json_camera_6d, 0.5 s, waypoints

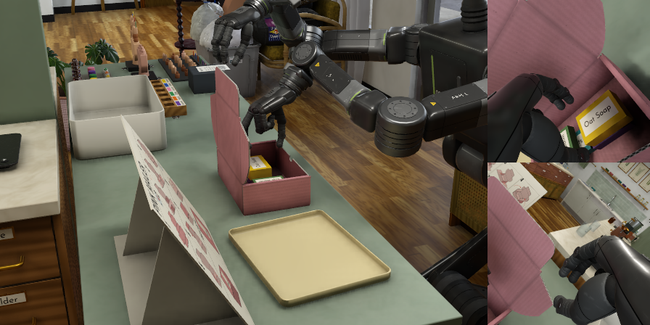R -35 -251 1494, -23 96 14, -70 -6 -71, 25, tips 15 27 124, 24 66 126, 6 67 125, -10 40 67, -21 39 59. L 48 -48 1464, -2 98 20, 97 -3 24, 62, tips 15 -8 125, 24 -86 126, 6 -86 125, -10 -41 59, -22 -41 54. Base. Camera 636, -3 -92 -39
{"right": {"position": [-0.035, -0.251, 1.494], "rotation": [0.676, 0.264, -0.688, -0.700, -0.064, -0.711], "gripper": 0.025, "thumb": [0.015, 0.027, 0.124], "index": [0.024, 0.066, 0.126], "middle": [0.006, 0.067, 0.125], "ring": [-0.010, 0.040, 0.067], "little": [-0.021, 0.039, 0.059]}, "left": {"position": [0.048, -0.048, 1.464], "rotation": [-0.243, -0.194, 0.950, 0.970, -0.031, 0.242], "gripper": 0.062, "thumb": [0.015, -0.008, 0.125], "index": [0.024, -0.086, 0.126], "middle": [0.006, -0.086, 0.125], "ring": [-0.010, -0.041, 0.059], "little": [-0.022, -0.041, 0.054]}, "base": [0.000, 0.000, 0.000]}

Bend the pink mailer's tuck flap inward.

{"right": {"position": [-0.052, -0.231, 1.400], "rotation": [0.346, 0.357, -0.867, -0.890, -0.166, -0.424], "gripper": 0.025, "thumb": [0.015, 0.027, 0.124], "index": [0.024, 0.066, 0.126], "middle": [0.006, 0.067, 0.125], "ring": [-0.010, 0.040, 0.066], "little": [-0.021, 0.039, 0.059]}, "left": {"position": [0.081, -0.036, 1.365], "rotation": [-0.157, -0.304, 0.940, 0.921, 0.300, 0.251], "gripper": 0.064, "thumb": [0.015, -0.007, 0.125], "index": [0.023, -0.087, 0.126], "middle": [0.006, -0.087, 0.125], "ring": [-0.010, -0.040, 0.064], "little": [-0.021, -0.039, 0.060]}, "base": [0.000, 0.000, 0.000]}
